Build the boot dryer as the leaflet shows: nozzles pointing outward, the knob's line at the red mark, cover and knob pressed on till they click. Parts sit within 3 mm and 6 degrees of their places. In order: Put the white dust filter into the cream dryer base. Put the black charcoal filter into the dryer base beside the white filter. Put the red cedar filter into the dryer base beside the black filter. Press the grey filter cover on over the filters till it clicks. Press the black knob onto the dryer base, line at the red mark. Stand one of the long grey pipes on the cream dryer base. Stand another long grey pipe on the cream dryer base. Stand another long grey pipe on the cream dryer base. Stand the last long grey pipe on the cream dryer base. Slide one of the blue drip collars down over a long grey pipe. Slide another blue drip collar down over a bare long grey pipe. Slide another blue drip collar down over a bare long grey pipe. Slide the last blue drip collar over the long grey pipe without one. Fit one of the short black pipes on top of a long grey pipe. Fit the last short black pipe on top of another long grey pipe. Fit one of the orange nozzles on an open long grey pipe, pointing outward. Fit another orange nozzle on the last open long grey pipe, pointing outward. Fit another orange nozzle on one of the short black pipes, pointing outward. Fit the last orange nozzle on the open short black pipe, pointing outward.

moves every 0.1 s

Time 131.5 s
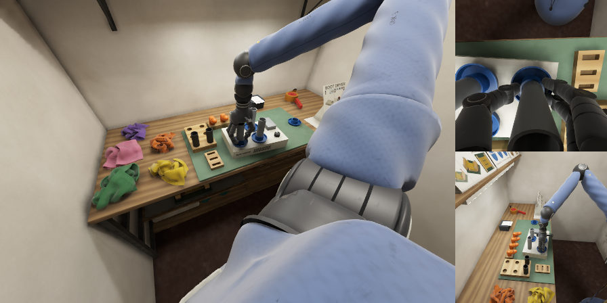C545 R518633407501600497405500469038t500469676i515529678m485530678e606492375 E454544

hold
hold
R499498498t500508498i500494499m500494499
R499497498t500499500i500499500m500499500
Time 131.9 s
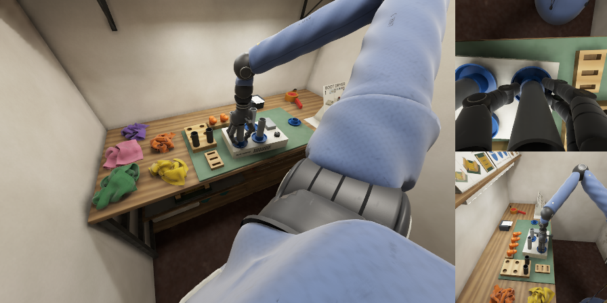C545 R518634407500600498405500469038t500469676i515529678m485530678e606492375 E454544

R500496499t500498500i500501500m500501500
R500495499t500497500i500503500m500503500
Rt500497500i500504500m500504500
Rt500493500i500509500m500508500
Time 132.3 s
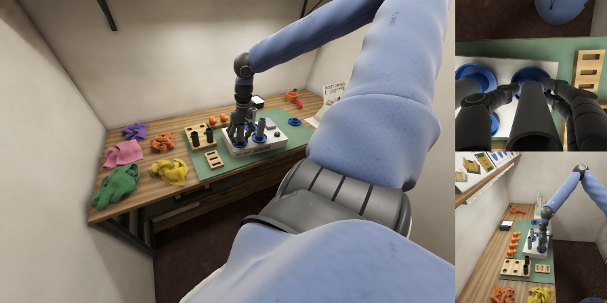C545 R518633407500600498405500469044t500466677i515532679m485532678e607492375 E454544

Rt500492500m500508500
Rt500494500m500506500
hold
hold
hold
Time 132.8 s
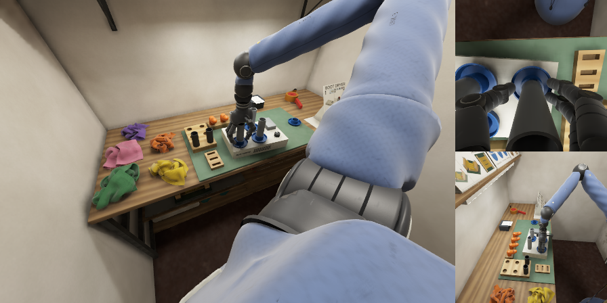C545 R518633407500600498405500469059t500458677i515540679m485540678e606492375 E454544

hold
R499499499
hold
hold
hold
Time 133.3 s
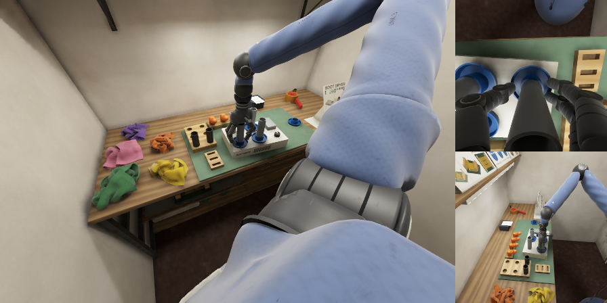C545 R518633407501600498405500469059t500458677i515540679m485540678e606492375 E454544

R500486498
R500472498
R500457499
R501450498e504475480
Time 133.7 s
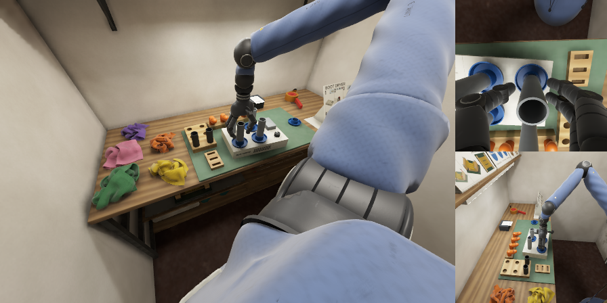C545 R518620407500600498405499469059t500458677i515540679m485540678e608487371 E454544

R500446498e503472477
R501445500
R508448505
R517455512
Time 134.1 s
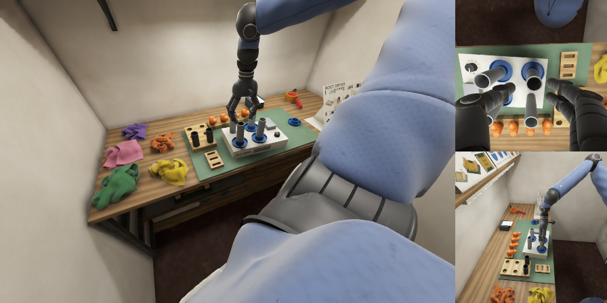C545 R520598409500600498405499469059t500458677i515540679m485540678e610476360 E454544

R530471520
R539487526500500499500
R543501529
R544509529501500499500e512507496
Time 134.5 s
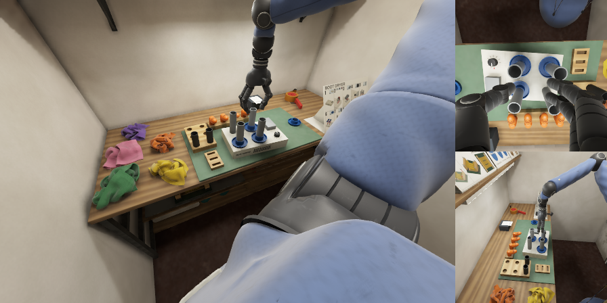C545 R536595420500600498405499468059t500458677i515540679m485540678e616475354 E454544

R543514529e511509499
R543516528e509510502
R542518528e508512504
R542518528e507512504
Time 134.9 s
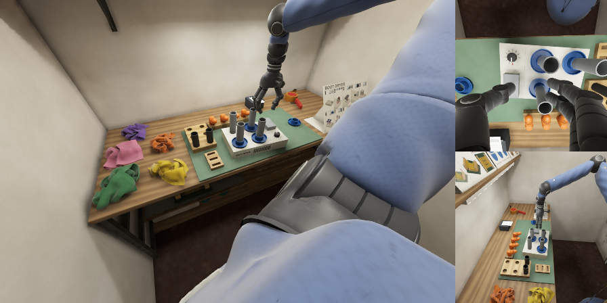C545 R552601431500600498405499468059t500458677i515540679m485540678e621479353 E454544

R543517528e505512505
R543517528e504512507
R543517528502500499500e503512508
R543518528e502513510
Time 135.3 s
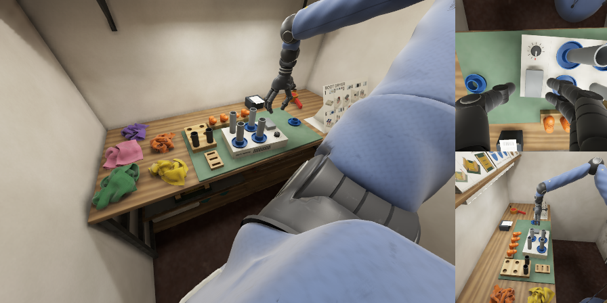C545 R572609445500600498405499468059t500458677i515540679m485540678e623483354 E454544

R543518528e501515512
R543518528e500516514
R543518528e499517515
R542517528e498518516
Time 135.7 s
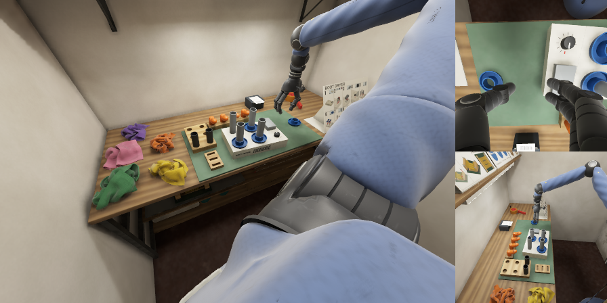C545 R589617457499600498405499468059t500458677i515540679m485540678e623488359 E454544

R543518528e497520517
R542519528e496522519
R542521527e495525521
R541522527502500499500e495528522
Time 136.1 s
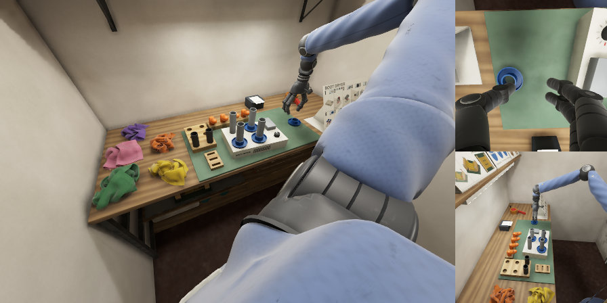C545 R607626469499600499405499468059t500458677i515540679m485540678e621495365 E454544

R539526526e495532523
R535529522e495534523
R525531515
R513528507
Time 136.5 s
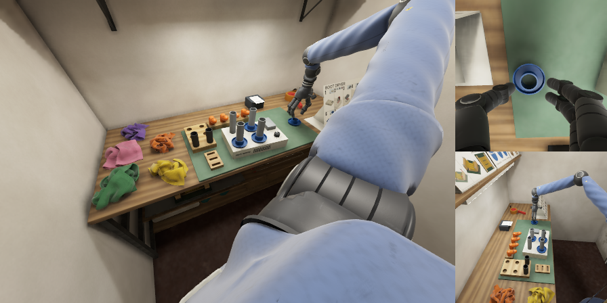C545 R618636478499600499405499468059t500458677i515540679m485540678e620506372 E454544

R505516501
R501505498
hold
hold
